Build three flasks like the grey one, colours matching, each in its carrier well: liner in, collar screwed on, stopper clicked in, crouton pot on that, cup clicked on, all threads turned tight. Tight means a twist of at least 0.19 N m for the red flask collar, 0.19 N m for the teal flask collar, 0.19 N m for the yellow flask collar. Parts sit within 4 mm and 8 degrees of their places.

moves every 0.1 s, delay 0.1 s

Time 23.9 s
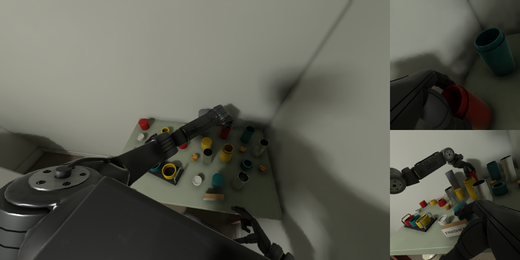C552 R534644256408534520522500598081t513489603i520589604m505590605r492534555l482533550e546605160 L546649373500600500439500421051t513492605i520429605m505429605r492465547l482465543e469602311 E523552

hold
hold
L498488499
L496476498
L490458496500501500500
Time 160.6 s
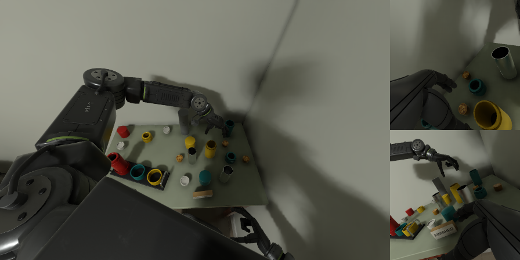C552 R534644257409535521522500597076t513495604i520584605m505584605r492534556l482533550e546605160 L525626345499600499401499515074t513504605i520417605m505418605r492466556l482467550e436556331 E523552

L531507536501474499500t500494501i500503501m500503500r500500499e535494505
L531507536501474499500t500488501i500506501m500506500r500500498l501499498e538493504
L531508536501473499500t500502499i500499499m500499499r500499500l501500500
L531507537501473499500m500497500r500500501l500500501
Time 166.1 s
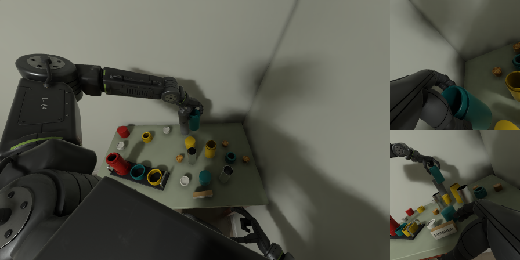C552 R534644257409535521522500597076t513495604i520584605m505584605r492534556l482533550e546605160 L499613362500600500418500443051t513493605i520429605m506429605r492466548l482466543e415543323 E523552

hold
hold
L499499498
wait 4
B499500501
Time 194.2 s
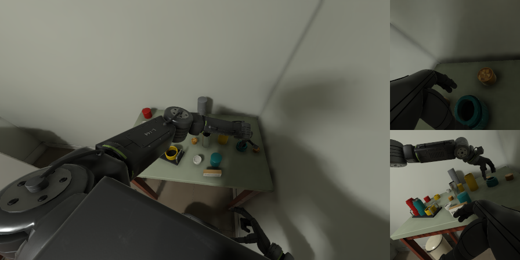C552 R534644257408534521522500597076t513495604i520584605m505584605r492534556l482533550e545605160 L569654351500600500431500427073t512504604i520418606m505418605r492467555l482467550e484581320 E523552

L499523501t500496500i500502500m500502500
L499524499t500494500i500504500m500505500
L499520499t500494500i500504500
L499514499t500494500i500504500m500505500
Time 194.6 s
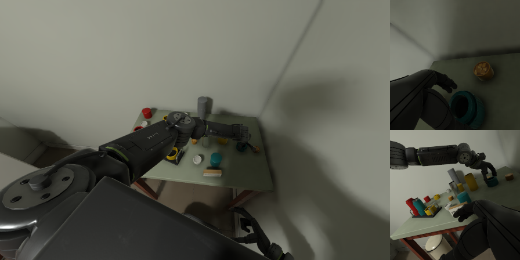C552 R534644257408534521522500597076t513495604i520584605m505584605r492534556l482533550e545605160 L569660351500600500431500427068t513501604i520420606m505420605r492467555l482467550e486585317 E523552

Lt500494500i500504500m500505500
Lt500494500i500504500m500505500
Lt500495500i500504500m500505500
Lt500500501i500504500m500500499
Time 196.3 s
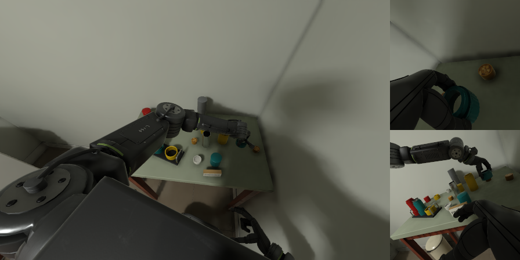C552 R534644257408534521522500597076t513495604i520584605m505584605r492534556l482533550e545605160 L564651349500600500429500429052t513491605i521426605m505427605r492467549l482467545e478579323 E523552

L449449482499508500500e439467521
L447454481499508501500
L448458481499508501500t503473494i498515499r499499499l500499499
L455466483499507501500
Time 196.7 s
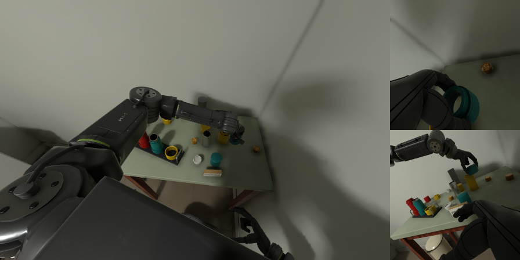C552 R534644257408534521522500597076t513495604i520584605m505584605r492534556l482533550e545605160 L549634344500600501424501436052t513491605i521426605m505427605r492466548l482466544e460570331 E523552

L464473486499506500500
L477483491
hold
L495496497
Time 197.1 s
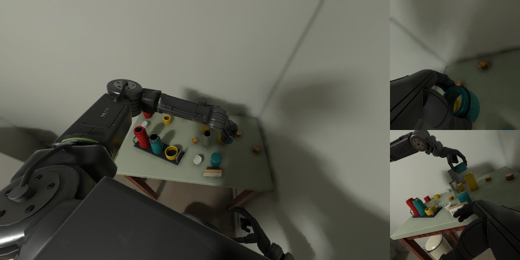C552 R534644257408534521522500597076t513495604i520584605m505584605r492534556l482533550e546605160 L538626340501600500420501440052t514491604i520426605m505427605r491465547l482465543e447564332 E523552

hold
hold
hold
B500501501
Lt501472494r500499500 B502508508
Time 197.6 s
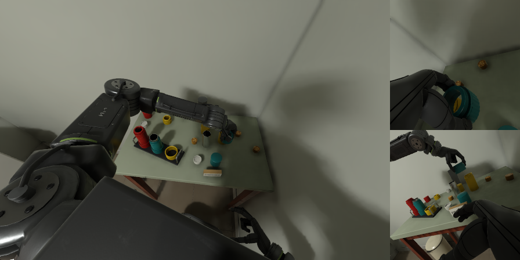C552 R534644257408534521522500597076t513495604i520584605m505584605r492534556l482533550e545605160 L537625340500600500420500440052t514491604i520426605m505427605r491465547l482465543e445563332 E523552

B504521521
L497500501500500500500 B506536536
B507548548
L493500503 B508556556
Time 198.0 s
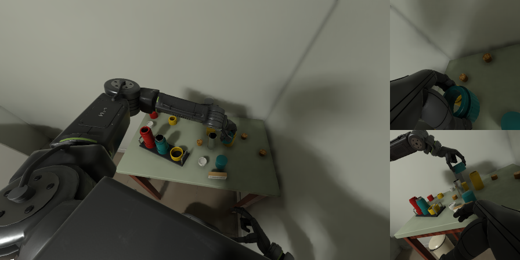C551 R533644258408534521522500597076t513495604i520584605m505584605r492534556l482533550e542605162 L536625341499600500420500440052t514491604i520426605m505427605r491464547l482465543e442563334 E523552

B509560559
B509558557
B508552551
B506541541
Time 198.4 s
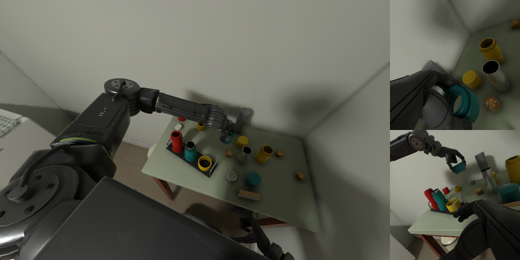C552 R534644256409535521522500597076t513495604i520584605m505584605r492534556l482533550e545605161 L537626340500600500420500440052t514491604i520426605m505427605r491464547l482465543e441563332 E523552

B504527528
Lt500473494i498515499 B502512513
hold
hold
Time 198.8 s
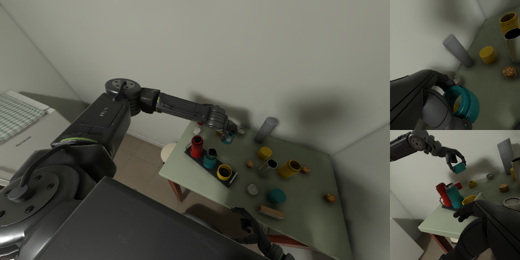C552 R535644256409535521522500597076t513495604i520584605m505584605r492534556l482533550e548604158 L539625339501600500420500440052t513491604i520426605m505427605r491464547l482465543e448563331 E523552

hold
hold
hold
hold
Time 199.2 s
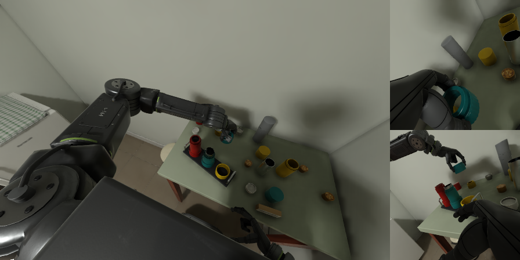C552 R534644257408534521522500597076t513495604i520584605m505584605r492534556l482533550e545605160 L537625340500600500420500440052t512491604i520427605m505427605r491464547l482465543e444563332 E523552

hold
hold
Lt503472495m500515498
Le498510498
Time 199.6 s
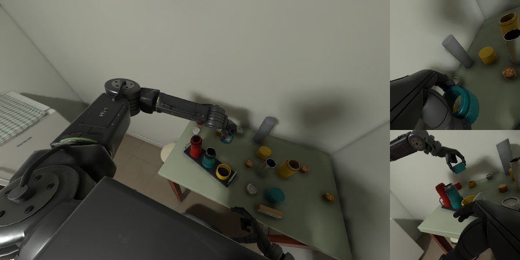C552 R534644257409534521522500597076t513495604i520584605m505584605r492534556l482533550e546605160 L538625340500600500420500440052t512491604i520427605m505427605r491464547l482465543e445563332 E523552

Le496519496
Le494526494
Le495524494
hold
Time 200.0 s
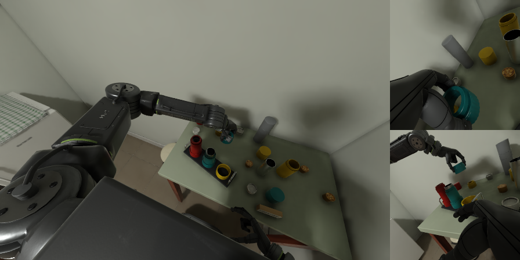C552 R534644257408534521522500597076t513495604i520584605m505584605r492534556l482533550e546605160 L538625340500600500420500440052t513492604i520427605m505427605r491464547l482465543e444567331 E523552

hold
hold
hold
hold
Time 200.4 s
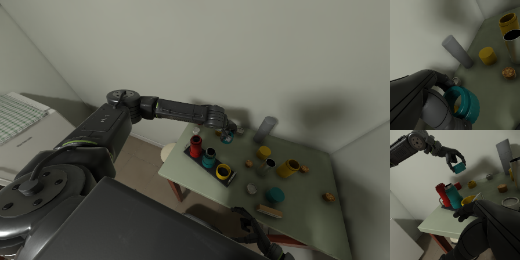C552 R534644257408534521522500597076t513495604i520584605m505584605r492534556l482533550e545605160 L538625340500600500420500440052t513492605i520427605m505427605r491464547l482465543e444571330 E523552

R500499509500501500500 L495495496500499500500
R500498521500502500500 L488491491500497500500
R500497538500504500500 L476492482500494500500
R500497551500506500500e515526529 L464497474500491500500
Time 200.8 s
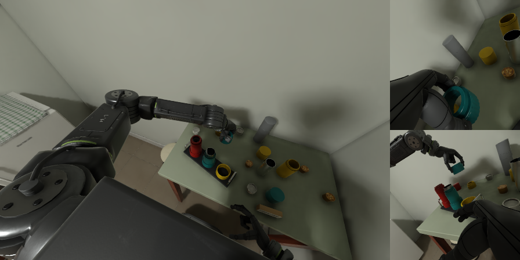C552 R534644260409534522523500597076t513495604i520584605m505584605r492534556l482533550e546606161 L536624339500600500421500439052t513492605i520427605m505427605r491464547l482465543e443571330 E523552

R500496561500507500500e516530537 L456504468500488500500
R500496566500508500500e515531543 L454509467500488500500
R500495568501508500500e518530547 L463513472500490500500
R500495569501509500500e515528550 L474516480500493500500
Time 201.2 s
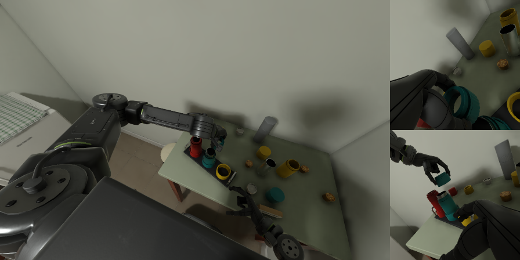C552 R534643278410534528530501596076t513495604i520584605m505584605r492534556l482533550e550614171 L524625330500600500428500431052t513492605i520427605m505427605r491464547l482465543e433572328 E523552

R501495569501509499500e519525553 L486513488
R502495569500509499500e519522555 L493508494500498501500
R501495568500508499500e518518556
R501495565500508500500e517514555
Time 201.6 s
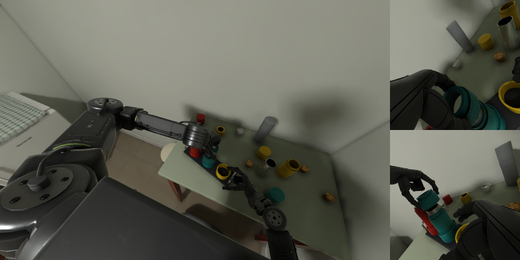C552 R535642299413534535538500593076t513495604i520584605m505584605r492534556l482533550e555622186 L519629327500600500431500427052t513492605i520427605m505427605r491464547l482465543e429575325 E523552

R501495554500507500500e512510548
R501496541e509506537
R500497525e505503523
R500499513500502499500e503502513
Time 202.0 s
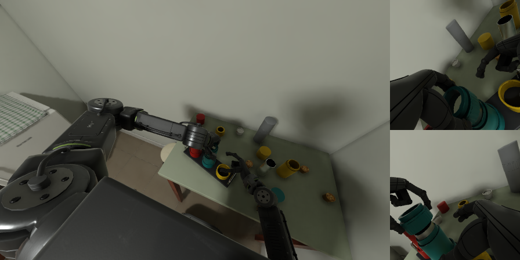C552 R535641316415534540543501590076t513495604i520584605m505584605r492534556l482533550e560626201 L518629326500600500431500427052t513492605i520427605m505427605r491464547l482465543e429575325 E523552

hold
hold
R500499499
hold
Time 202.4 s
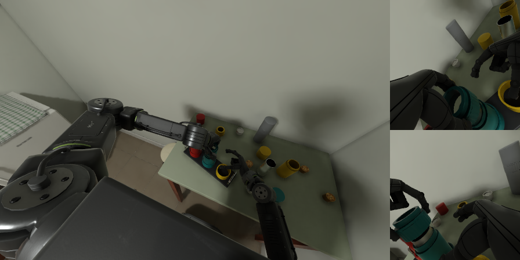C552 R535640318416534542544500590076t513495604i520584605m505584605r492534556l482533550e561627204 L518629326500600500431500427052t513492605i520427605m505427605r491464547l482465543e429575325 E523552

hold
hold
hold
L501499498
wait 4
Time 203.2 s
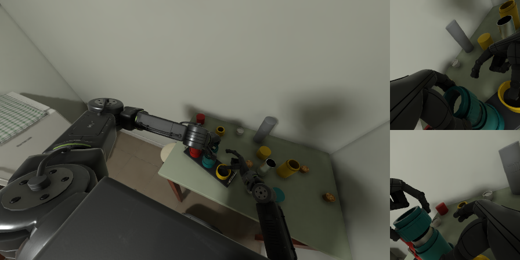C552 R535640318416534542544500590076t513495604i520584605m505584605r492534556l482533550e561627204 L519629326500600500431500427052t513492605i520427605m505427605r491464547l482465543e429575325 E523552

R492502503e502500505
R485505507e503500509
R477508511e502501513
R473510512e500502516
R471510513e498502517
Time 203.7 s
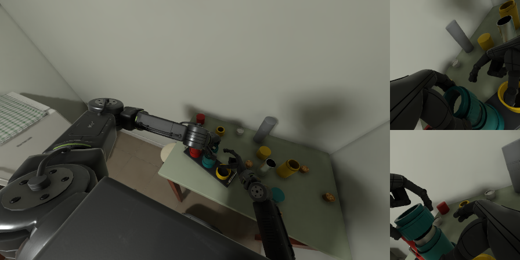C552 R533641320416534542544500590076t513495604i520584605m505584605r492534556l482533550e561627206 L519629326500600500431500427052t513492605i520427605m505427605r491464547l482465543e429575325 E523552

R471511513e496502518
R473510512
R476509510t500503500i500496500m500497500
R483506507t500505500i500494500m500495500
